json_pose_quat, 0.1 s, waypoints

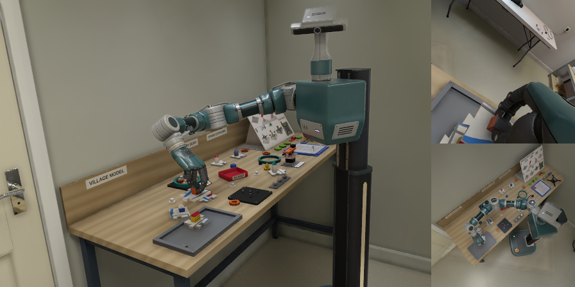R 562 21 145, 1 0 -100, -51 86 0, 16, tips 15 32 124, 24 63 125, 7 63 125, -10 42 56, -22 42 51. Base. Camera 876 1110 582, -33 -91 -25, -93 35 -7
{"arm": {"position": [0.562, 0.021, 0.145], "rotation": [0.004, -0.264, 0.965, -0.001], "gripper": 0.016, "thumb": [0.015, 0.032, 0.124], "index": [0.024, 0.063, 0.125], "middle": [0.007, 0.063, 0.125], "ring": [-0.010, 0.042, 0.056], "little": [-0.022, 0.042, 0.051]}, "base": [0.000, 0.000, 0.000]}

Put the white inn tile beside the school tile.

{"arm": {"position": [0.551, 0.065, 0.110], "rotation": [0.005, -0.270, 0.963, 0.001], "gripper": 0.001, "thumb": [0.017, 0.050, 0.118], "index": [0.022, 0.054, 0.122], "middle": [0.006, 0.055, 0.122], "ring": [-0.011, 0.042, 0.056], "little": [-0.021, 0.042, 0.051]}, "base": [0.000, 0.000, -0.001]}
